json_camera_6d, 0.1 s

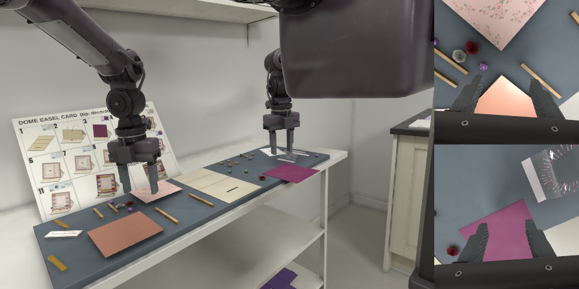R 216 16 871, 8 97 25, 94 -15 29, 50. L -186 106 634, 8 97 24, 97 -2 -23, 63. Base. Camera 1221, -8 -97 -24
{"right": {"position": [0.216, 0.016, 0.871], "rotation": [-0.323, -0.210, 0.923, 0.943, -0.153, 0.295], "gripper": 0.050}, "left": {"position": [-0.186, 0.106, 0.634], "rotation": [0.220, -0.251, 0.942, 0.972, -0.024, -0.234], "gripper": 0.063}, "base": [0.000, 0.000, 0.000]}

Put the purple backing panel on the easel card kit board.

{"right": {"position": [0.247, 0.017, 0.862], "rotation": [0.027, -0.242, 0.970, 0.996, -0.074, -0.046], "gripper": 0.030}, "left": {"position": [-0.130, 0.098, 0.650], "rotation": [0.307, -0.261, 0.915, 0.948, -0.001, -0.319], "gripper": 0.030}, "base": [0.000, 0.000, 0.000]}
